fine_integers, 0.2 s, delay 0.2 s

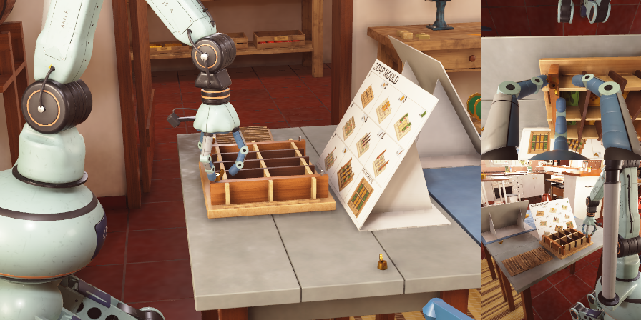R 303 -132 94, 0 0 -100, 50 86 0, 43, tips 0 -30 146, 25 15 147, -25 15 146. Base. Camera 209 -1676 622, 9 95 -31, 99 -10 -3
30332,-13176,9437,-8211,-30314,-42,4273,0,-2973,14647,2506,1455,14652,-2534,1486,14618,0,0,0

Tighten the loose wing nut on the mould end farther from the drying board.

30486,-10027,9445,-8230,-30385,-71,4188,0,-2895,14598,2482,1458,14657,-2603,1547,14614,-5,9,2
